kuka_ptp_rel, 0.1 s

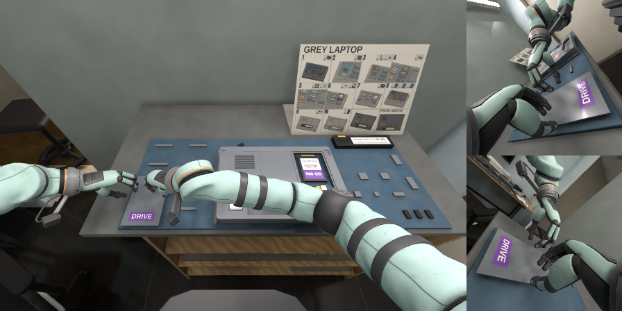R joints 60 8 -63 94 45 -64 48, 411 203 44, 13 24 -96, 48 83 28, 21, tips 13 23 105, 20 56 105, 5 56 105. L joints 11 81 -23 113 129 -40 -47, 412 290 43, 14 -25 -96, -48 83 -29, 20, tips 13 -23 104, 20 -56 105, 5 -55 105. Torso joints 244. Base. Head 0 43. Camera 139 2 525, 64 0 -77, 0 -100 0

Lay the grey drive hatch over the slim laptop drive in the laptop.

R: PTP_REL {A1 -0.06, A2 0.18, A3 0.03, A4 0.22, A5 0.06, A6 -0.06, A7 0.01}
R: GRIP(20.7)
L: PTP_REL {A1 0.07, A2 0.01, A3 -0.07, A4 0.06, A5 -0.10, A6 0.05, A7 0.10}
